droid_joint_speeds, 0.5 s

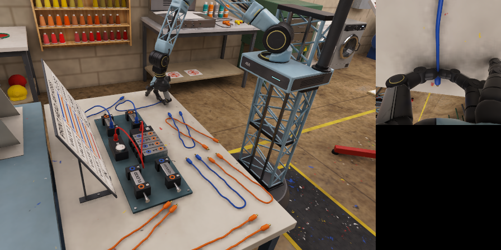R joints 56 59 32 111 114 -40 -77, 546 -324 3, -14 -9 -99, 21 -98 6, 0, tips 0 -14 156, 30 118 163, 0 9 159, -30 117 164. Torso joints 640. Base. Camera 1156 931 746, -46 -71 -54, -87 49 8

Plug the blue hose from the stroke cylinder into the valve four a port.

[0.05, -0.10, 0.08, 0.04, 0.09, -0.07, -0.07, 1.00, 0.000, -0.008, 0.006, 0.000, -0.023, 0.015, 0.000, 0.012, 0.010, 0.000, -0.018, 0.011, 0.000, 0.000, 0.000, 0.000]
